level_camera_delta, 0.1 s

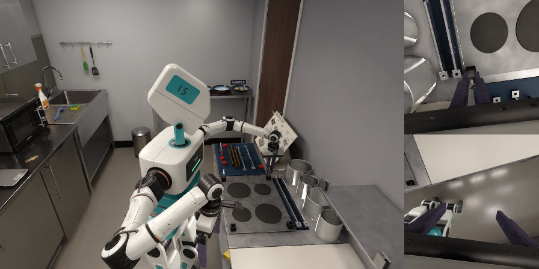R 22 736 565, 0 100 0, -35 0 -94, 128. L 433 976 1306, 0 100 0, -100 0 -5, 15. Base. Camera 1046, 0 47 88, 100 1 0

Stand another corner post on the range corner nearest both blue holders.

R500500500 L500511501500500500485 B500500500
